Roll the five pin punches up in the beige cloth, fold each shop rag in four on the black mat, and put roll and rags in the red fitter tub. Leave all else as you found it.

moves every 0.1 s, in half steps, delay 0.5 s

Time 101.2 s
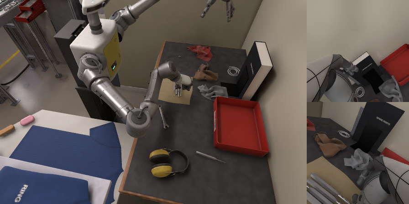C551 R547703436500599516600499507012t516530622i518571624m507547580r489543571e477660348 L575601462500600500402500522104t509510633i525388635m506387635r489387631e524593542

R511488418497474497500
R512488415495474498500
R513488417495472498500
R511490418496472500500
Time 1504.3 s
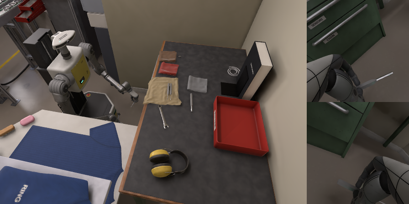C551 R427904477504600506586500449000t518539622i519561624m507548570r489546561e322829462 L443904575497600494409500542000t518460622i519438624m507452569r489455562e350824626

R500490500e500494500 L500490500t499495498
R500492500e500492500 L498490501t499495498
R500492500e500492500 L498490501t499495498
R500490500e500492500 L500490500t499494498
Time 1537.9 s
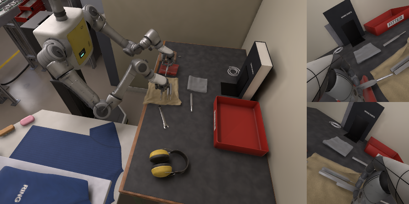C551 R514706443508599507597494478000t518539622i519561624m507548570r489546561e424708407 L526704498505599485402508519000t518460622i519438624m507452569r489455562e452712561

R511504524499502503500t498506498 L502498519497496503500t498495498
R511506524499502503500t498506498 L502498519t498495498
R509508520499500503500t498506498 L502498519498498501500t498495498
R506512519t498505497 L502496519496498502500t498495498
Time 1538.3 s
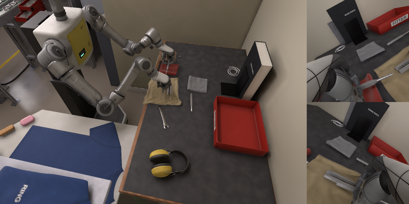C551 R516708448505600507597497477000t518539623i519561624m507548570r489546561e428707411 L527704502504598483402507517000t518460622i519438624m507452569r489455562e452713563

R506514517500500500500t498505497 L504496518496498502500t498495498
R506518513t498505497 L504498518498496501500t498495498
R504520509t498506498 L501498517498496501500t498495498
R501518506t498506498 L500498515498498501500t498495498
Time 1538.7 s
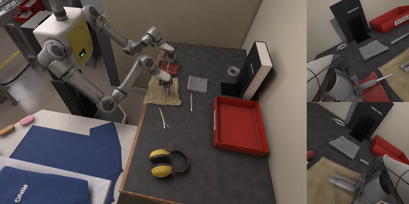C551 R519710453502600506597499476000t518539623i519561624m507548570r489546561e431706416 L528705506502598481401505515000t518460622i519438624m507452569r489455562e451713565

R500514504t498506498 L501498513498498501500t498495498
R498512501t498506498 L501498511t498495498
R497510499t498506498 L500496509498500501500t498495498
R497508499t498506498 L501496506t498495498
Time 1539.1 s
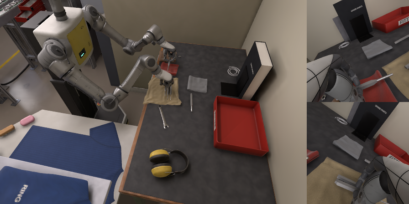C551 R521714456501600506597500476000t518539622i519561624m507548570r489546561e431707418 L529705510502598479401504513000t518460622i519438624m507452569r489455562e451713567

Rt498506498 Lt498495498
Rt498506498 Lt498495498
Rt498506498 Lt498495498
Rt498506498 Lt498495498
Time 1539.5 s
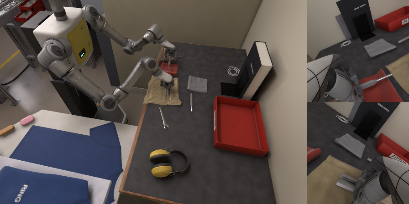C551 R521717457501600506597500476000t518539622i519561624m507548570r489546561e429708418 L530705513501597478401504512000t518460622i519438624m507452569r489455562e450713568

Rt498505498 Lt498495498
Rt498505498 Lt498495498
Rt498506498 Lt498495498
Rt498506498 L497496497t498495498
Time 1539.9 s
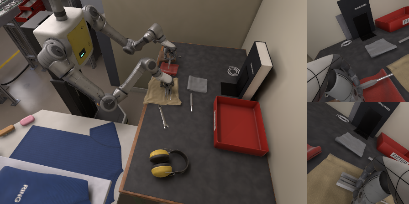C551 R522718457502600506597500476000t518539623i519561624m507548570r489546561e429709418 L530705513501597477401504512000t518460622i519438624m507452569r489455562e451713569

Rt498506498 Lt498495498
Rt498505497 Lt498495498
Rt498505497 Lt498495498
R497498499t498505498 Lt498495498
Rt499504499i501497498 Lt498495498
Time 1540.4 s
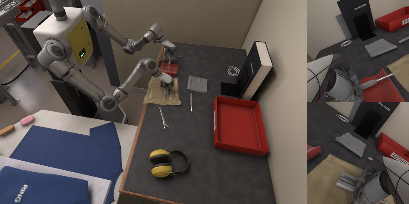C551 R522718457502600506597500476000t518539623i519561624m507548570r489546561e429709418 L530705513501597477401504512000t518460622i519438624m507452569r489455562e451713569

Rt499501500i500499500 Lt498495498
Rt500499500i500501500 Lt498495498
Lt498495498
Rt500499500i500501500 Lt498495498
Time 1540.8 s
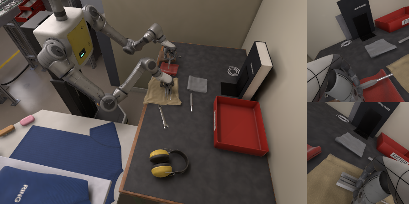C551 R522718457502600506597500476000t518539622i519561624m507548570r489546561e429709418 L530704513501597477401504512000t518460622i519438624m507452569r489455562e451713568

Rt499497500i499504500m500499503r500499502 Lt498495498
Rt499495500i499506500m500499506r500499506 Lt498495498
Rt499497500m500499508r500498507 Lt498495498
Rm500500507r500499506 Lt498495498
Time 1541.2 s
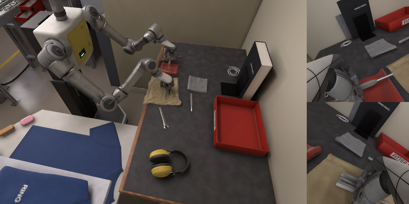C551 R521718457502600506597500476000t518538623i519561624m507548570r489546561e429709418 L530704513501597477401504512000t518460622i519438624m507452569r489455562e451713568

R497498499m500500502r500499504 Lt498495498
Rm500500502r500500503 Lt498495498
Rm500500502 Lt498495498
Lt498495498
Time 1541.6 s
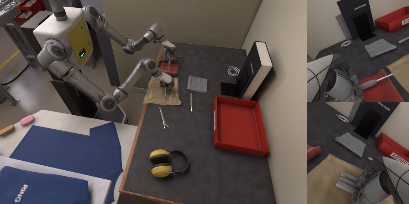C551 R521718457502600506597500476007t517534623i518567624m507547576r489544568e429709418 L530704513501597477401504512000t518460622i519438624m507452569r489455562e451713568

Lt498495498
Lt498495498
R497496499 Lt498495498
R497488499 Lt498495498
R497478499 Lt498495498
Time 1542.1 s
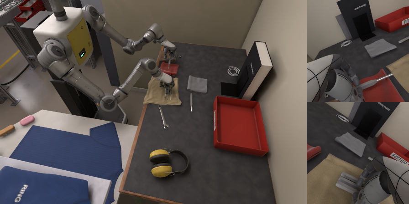C551 R521718456502600506597500476007t517534623i518568624m507547580r489543571e429709418 L530704513501597477401504512000t518460622i519438624m507452569r489455562e451713568

R500468500 Lt498495498
R504462498 Lt498495498
R516462486e526470490 Lt498495498
R530468475500498500500 Lt498495498
R542480467 Lt498495498
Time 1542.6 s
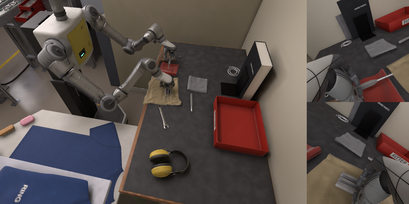C551 R521717456502600506597500476007t517534623i518568624m507547580r489544571e430708418 L530704513501597477401504512000t518460622i519438624m507452569r489455562e451713568

R546490466498496501500t500498500i500501500 Lt498495498
R546494466t499497500i499503500 Lt498495498
R546496466499496498500 Lt498495498
R547496463 Lt498495498
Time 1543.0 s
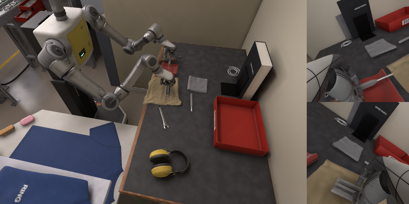C551 R524710455501600506597500476007t517534623i518568624m507547580r489544571e434702416 L530704513501597477401504512000t518460622i519438624m507452569r489455562e451713568

R547496463499498498500 Lt498495498
R547496463499496498500 Lt498495498
R548496465499496498500 Lt498495498
R546498466499498498500 Lt498495498
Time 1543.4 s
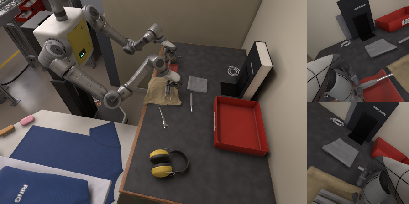C551 R535708447500600505598501478010t517532623i518570624m507547580r489544571e439696415 L530704513501597477401504512000t518460622i519438624m507452569r489455562e451713568

R546498466499498498500 Lt498495498
R544506467499498498500 Lt498495498
R541516470498498496500 Lt498495498
R530526480 Lt498495498
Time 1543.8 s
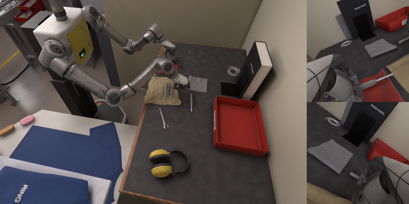C551 R546707439500600505598501481011t516531623i518571624m507547580r489544571e444689414 L530704513501597477401504512000t518460622i519438624m507452569r489455562e451713568

R518528487 Lt498495498
R508526494499500498500 Lt498495498
R505518496 Lt498495498
R501508497 Lt498495498
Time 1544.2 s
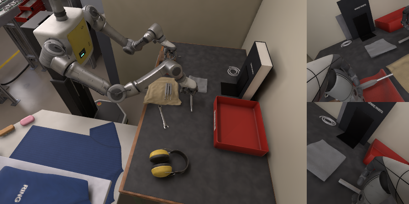C551 R556709432499600504599501483011t516531623i518571624m507547580r489544571e449682416 L530704513501597477401504512000t518460622i519438624m507452569r489455562e451713568

R497502499 Lt498495498
Lt498495498
Lt498495498
Lt498495498
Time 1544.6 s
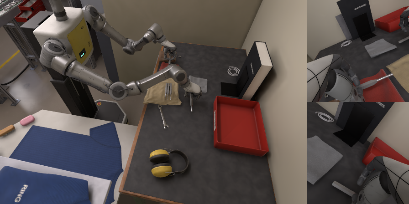C551 R561715430500600504599501484011t516531623i518571624m507547580r489544571e449681417 L530704513501597477401504512000t518460622i519438624m507452569r489455562e451713568

R497500499 Lt498495498
R497504499 Lt498495498
R496506502 Lt498495498
R496508502 Lt498495498
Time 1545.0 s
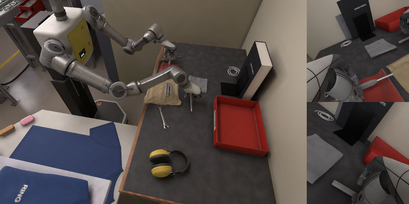C551 R561715429500600504599500483011t516531623i518571624m507547580r489544571e449681417 L530704513501597477401504512000t518460622i519438624m507452569r489455562e451713568

R498510501 Lt498495498
R498510501 Lt498495498
R496508502 Lt498495498
R496508502 Lt498495498
R498508501 Lt498495498
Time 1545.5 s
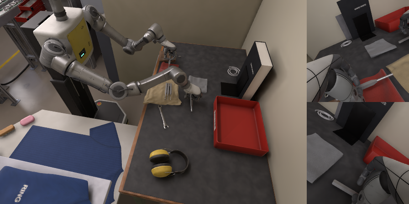C551 R561717429500600504599500483011t516531623i518571624m507547580r489544571e449682418 L530704513501597477401504512000t518460622i519438624m507452569r489455562e451713568

R497508499 Lt498495498
R496506500 Lt498495498
R496504502 Lt498495498
Lt498495498
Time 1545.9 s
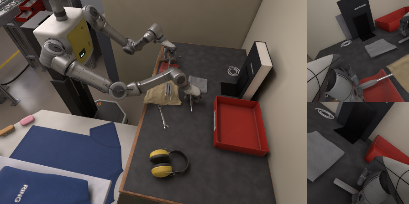C551 R561719430500600504599500483011t516531623i518571624m507547580r489544571e449683418 L530704513501597477401504512000t518460622i519438624m507452569r489455562e451713568

Lt498495498
Lt498495498
Lt498495498
Lt498495498
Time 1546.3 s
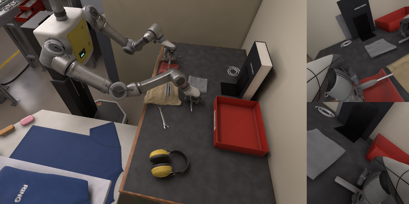C551 R561721430500600504599500483011t516531623i518571624m507547580r489544571e449683419 L530704513501597477401504512000t518460622i519438624m507452569r489455562e451713568

Lt498495498
Rt501504500i501497500 Lt498495498
Rt501506500i501495500 Lt498495498
Lt498495498
Rt501506499i500495500 Lt498495498
Rt500500499i500495500 Lt498495498
Ri500495500 Lt498495498
Rt500502499i500499499 Lt498495498
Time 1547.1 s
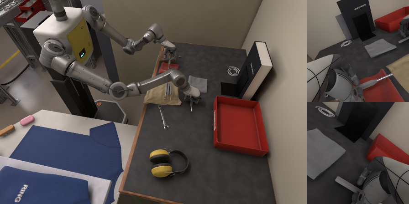C551 R561722430501600504599500483007t517534623i518568624m507547580r489544571e449683419 L530704513501597477401504512000t518460622i519438624m507452569r489455562e451713568

Rt501507498i501498498m500500497r500500498 Lt498495498
Rr500500497 Lt498495498
R497498499i500497499m500500496r500500497 Lt498495498
Rt500504500m500500497r500500497 Lt498495498
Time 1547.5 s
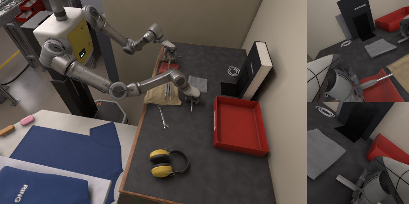C551 R561722430501600504599500483002t517536622i519563624m507547580r489544571e449683419 L530704513501597477401504512000t518460622i519438624m507452569r489455562e451713568

Rm500500497r500500497 Lt498495498
Rt500504499m500500497r500500497 Lt498495498
Rt500504499m500500497r500500497 Lt498495498
Lt498495498
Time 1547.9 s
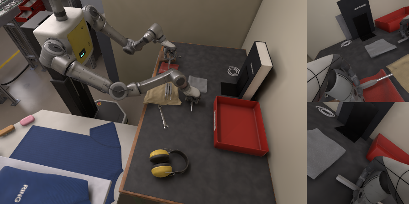C551 R561722430500600504599500483000t518539621i519564623m507547577r489544569e449683419 L530704513501597477401504512000t518460622i519438624m507452569r489455562e451713568

Rt500504499i501496498m500500497r500501498 Lt498495498
Lt498495498
Lt498495498
R496496500t500504499m500501499r500501499 Lt498495498
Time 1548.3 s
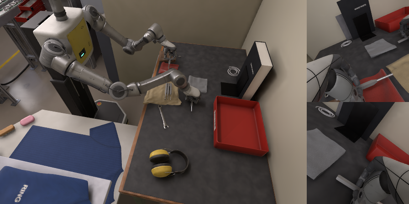C551 R561722430501600504599500483000t518539622i519564623m507547573r489544564e449683419 L530704513501597477401504512000t518460622i519438624m507452569r489455562e451713568

R496490500 Lt498495498
R497486499 Lt498495498
R498484501t500504499 Lt498495498
R496482502 Lt498495498
R496482500 Lt498495498
R497482499i500496499 Lt498495498
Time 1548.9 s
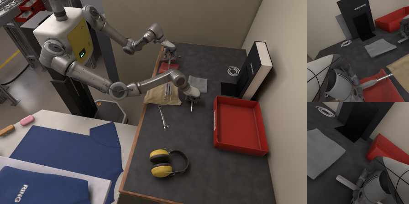C551 R561721430500600504599500483000t518540622i519563623m507548570r489545563e449683419 L530704513501597477401504512000t518460622i519438624m507452569r489455562e451713568

R498484501 Lt498495498
R496486502 Lt498495498
R496490500t500505498 Lt498495498
Lt498495498
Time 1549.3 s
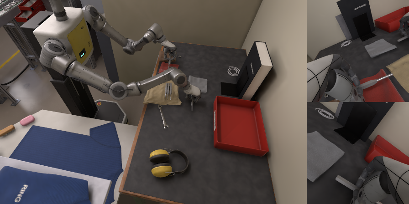C551 R561718430501600504599500483000t518540622i519563623m507548570r489545562e449682418 L530704513501597477401504512000t518460622i519438624m507452569r489455562e451713568

Lt498495498
Lt498495498
Lt498495498
R496494502 Lt498495498
